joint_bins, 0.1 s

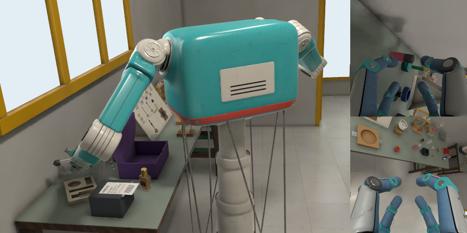R joints 32 49 -10 123 43 -86 109, 525 -299 349, 74 15 -66, 32 -94 14, 36, tips 0 -24 123, 25 0 123, 0 25 123, -25 0 123. L joints -39 43 4 104 0 2 -92, 299 531 73, 92 5 -39, 24 73 65, 52, tips 0 34 123, 31 0 123, 0 -31 123, -31 0 123. Torso joints 559. Base. Camera -1189 592 685, 90 -29 -31, -33 -94 -8

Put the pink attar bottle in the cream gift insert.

128 128 128 128 128 128 128 73 128 128 128 128 128 128 128 128 128 128 128 128 128 128 128 128 128 128 128 109 128 128 128 128 128 128 128 128 128 128 128 128 128 128 128 128
